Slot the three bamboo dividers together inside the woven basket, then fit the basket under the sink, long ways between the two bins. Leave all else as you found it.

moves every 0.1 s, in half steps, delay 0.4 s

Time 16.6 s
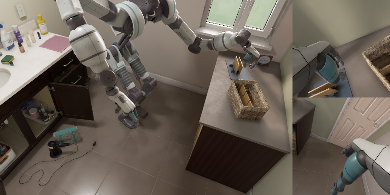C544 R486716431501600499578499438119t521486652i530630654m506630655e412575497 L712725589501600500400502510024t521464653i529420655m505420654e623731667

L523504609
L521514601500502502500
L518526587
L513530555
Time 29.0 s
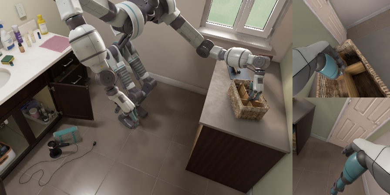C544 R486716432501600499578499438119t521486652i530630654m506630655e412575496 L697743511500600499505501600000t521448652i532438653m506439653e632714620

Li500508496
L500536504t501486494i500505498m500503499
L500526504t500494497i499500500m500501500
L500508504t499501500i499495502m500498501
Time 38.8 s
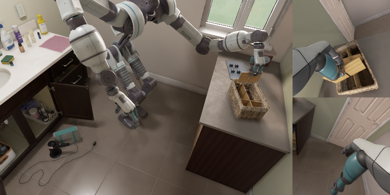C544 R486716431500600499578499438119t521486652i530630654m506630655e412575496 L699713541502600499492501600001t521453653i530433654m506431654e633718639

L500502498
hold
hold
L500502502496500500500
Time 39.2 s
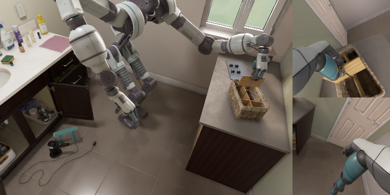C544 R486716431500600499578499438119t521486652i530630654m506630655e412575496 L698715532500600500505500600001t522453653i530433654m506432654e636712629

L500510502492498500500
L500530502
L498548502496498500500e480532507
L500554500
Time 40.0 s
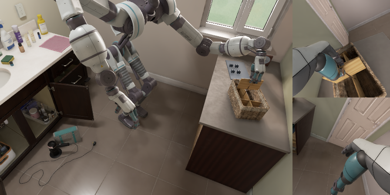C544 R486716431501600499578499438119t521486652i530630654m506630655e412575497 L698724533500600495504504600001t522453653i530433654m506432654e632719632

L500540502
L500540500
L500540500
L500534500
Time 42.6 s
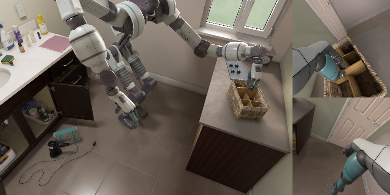C544 R486716431501600499578499438119t521486652i530630654m506630655e412575497 L698734533501600500505500600006t522455653i530429655m506430655e630720632

L498526502t500495498i499505498m500502499
L498534498t501487495i499510496m500505498
L500540498t501485495i499511496m500505498
L500544500t501493498i500505498m500501499
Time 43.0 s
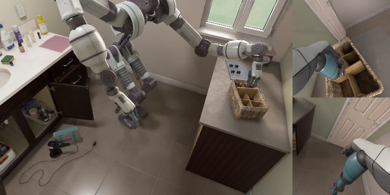C544 R486716431501600499578499438119t521486652i530630654m506630655e412575496 L698732535500600500505500600000t522452653i530435655m506435655e631720633

L502546500t501498500i500502499m500499500
L502538500t501499499i500501499
L500532502
L500534502t501491496i500506498m500502499
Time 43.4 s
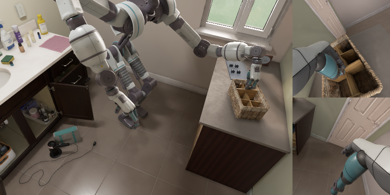C544 R486716431501600499578499438119t521486652i530630654m506630655e412575497 L698740535500600500505500600000t521449653i530436655m506438653e628724635

Lt502482493i500511496m500505498
Lt503479491i500513494m500506497
L500534502t502486495i499507497m500503499
Lt501494498i499502499m500499500
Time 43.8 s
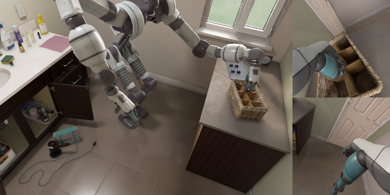C544 R486716432501600499578499438119t521486652i530630654m506630655e412575496 L698743535501600499505501600000t521450652i530437654m506437653e628724635

Lt500501500i499497501m500497501
L502524502t500502500i500497501
L502512502t500501500m500499501
L502484502t501491497i500503499m501503499
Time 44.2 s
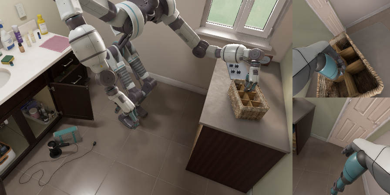C544 R486716432501600499578499438119t521486652i530630654m506630655e412575496 L698743534500600499505501600000t521448651i532438653m506440653e628724635

L502448502t501491497i500503499
L498414500500496498500t500499499i500499500m501500500
L492404498498490496500t500502500i501498500m500499500
L484432493498480492500t500505501i501495502m499496501e496504498
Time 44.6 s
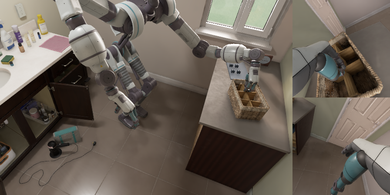C544 R486716431501600499578499438119t521486652i530630654m506630655e412575496 L698743535500600500505500600000t520451652i531437654m506437654e628724635

L483470487497472488500t500515501i502485502m499488501
L479500485495468488500t500522501i500479501m500484500
L479504487495466486500t500520501i499486499m500480500
L478502489495466486500i498488499
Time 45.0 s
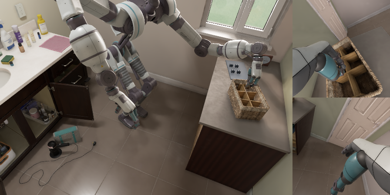C544 R486716431501600499578499438119t521486652i530630654m506630655e412575497 L697729535501600499502501600000t520450651i532435654m507437654e631721634

L477502487495466486500t501504500m500491500
L477504487495466486500i499496500
L479504485495466486500i499499500
L479502487497466486500
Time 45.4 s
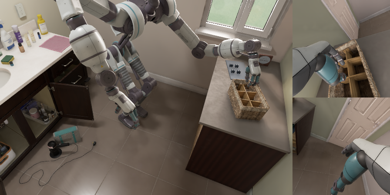C544 R486716431501600499578499438119t521486652i530630654m506630655e412575497 L693725531512599498476505597036t520472653i532416655m506417654e624729636

L479502485497466486500
L479502485495466486500t501499501i500501500
L479504485497466486500
L477504485497466484500
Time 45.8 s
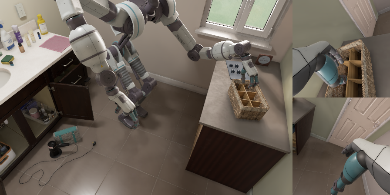C544 R486716431501600499578499438119t521486652i530630654m506630655e412575497 L689726529523597498453512588043t521474652i530410655m506411654e617736635

L479502485497466484500
L477504485497466486500e473514477
L479504485497466486500e493500486
L481504485497466486500e506492490
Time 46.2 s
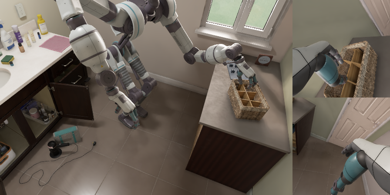C544 R486716431501600499578499438119t521486652i530630654m506630655e412575497 L685726526532595502435521573042t521473653i530411655m506411654e609741630

L481504485497466486500e513488487
L479504483497468486500e513486481
L479502483497468486500e513482477
L481502485497468488500e505484468
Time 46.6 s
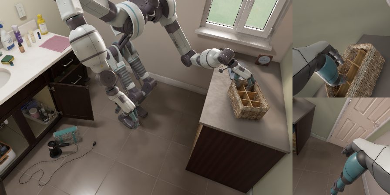C544 R486716431501600499578499438119t521486652i530630654m506630655e412575496 L681726523541591508421531553042t522473653i530411655m506411654e606742626

L483504487497470488500e492492462
L486502489496478490500
L490502492498486494500
L496500496500492498500
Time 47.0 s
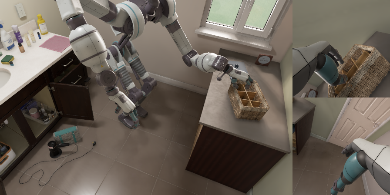C544 R486716431500600499578499438119t521486652i530630654m506630655e412575497 L677726520547587515415540535042t522473653i530411655m506411654e608740623

hold
hold
L500512500t500499500
L500524500
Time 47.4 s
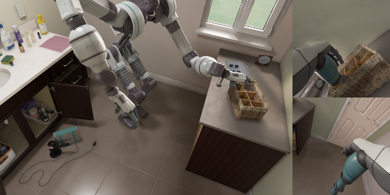C544 R486716431501600499578499438119t521486652i530630654m506630655e412575496 L674726518550584521414547518041t522473653i530411655m506411654e606739616

L500542502
L500556502
L500566500e487516519
L500568498e489514520
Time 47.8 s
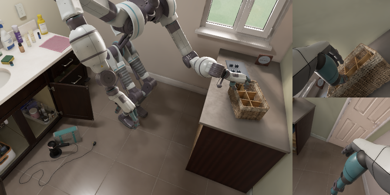C544 R486716431501600499578499438119t521486652i530630654m506630655e412575497 L674727518550584522413547518041t522473653i530411655m506411654e606739616

L500568500
L500564500
L498548500
L500530500
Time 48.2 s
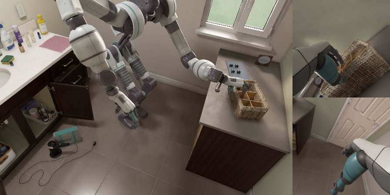C544 R486716431501600499578499438119t521486652i530630654m506630655e412575497 L674738518550584522413547518041t522472653i530411655m506411654e603742619

L500514500
hold
Li500501500
Lt500498500m500501501
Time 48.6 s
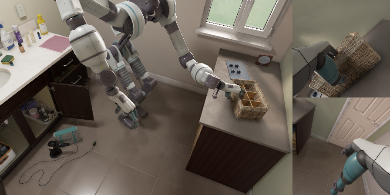C544 R486716431501600499578499438119t521486652i530630654m506630655e412575496 L674752518550584522413547518041t522472653i530411655m506411654e600745622

Lt500495500m500504501
Lt500495500m500505500
Lt500495500m500506500
Lt500496500m500506500
Lt499496500m500506500
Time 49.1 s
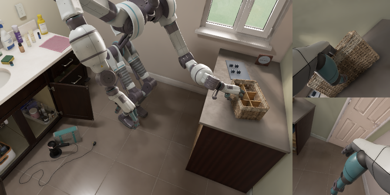C544 R486716431501600499578499438119t521486652i530630654m506630655e412575496 L674752518550584521414547518040t522471653i530410655m506412655e599746622

Lt499496500m500506500
Lt500496500m500506500
Lt500496500m500506500
Lt500496500m500506500
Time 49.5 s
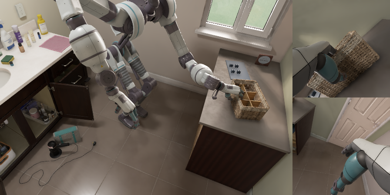C544 R486716431501600499578499438119t521486652i530630654m506630655e412575496 L674752518550584521414547518030t522465653i530410655m506419655e599746622

Lt500496500m500501499
Lt500495500
Lt500495500
Lt500495500
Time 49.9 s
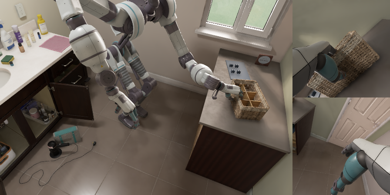C544 R486716431501600499578499438119t521486652i530630654m506630655e412575496 L674752518550584521414547518022t522460653i530410655m506426655e599746622

Lt500495500
Lt500500499
Lt501491496i500508498m500504498
Lt502482493i500515497m500507497
